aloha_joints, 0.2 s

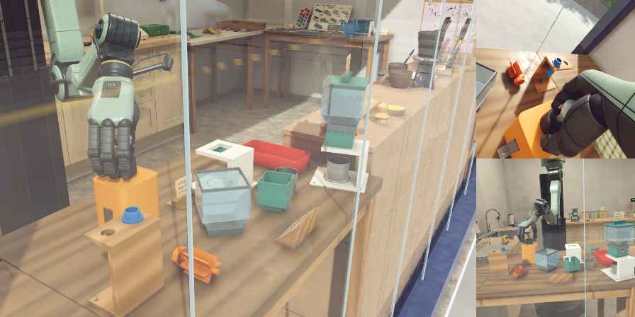R joints 30 6 116 -21 -91 31, 486 -298 148, 1 0 -100, 39 -92 0, 51, tips 19 21 149, 27 91 150, 5 92 150, -16 92 146. Torso joints 821. Camera 1003 -984 490, -35 86 -37, 92 38 1
[0.519, 0.108, 2.032, -0.368, -1.593, 0.543, 0.45, 0.019, 0.021, 0.149, 0.027, 0.091, 0.150, 0.005, 0.092, 0.150, -0.016, 0.092, 0.146, 0.821]

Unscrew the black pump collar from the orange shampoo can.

[0.436, 0.176, 1.943, -0.569, -1.745, 0.866, 0.45, 0.019, 0.021, 0.149, 0.027, 0.091, 0.149, 0.005, 0.091, 0.150, -0.016, 0.092, 0.146, 0.821]
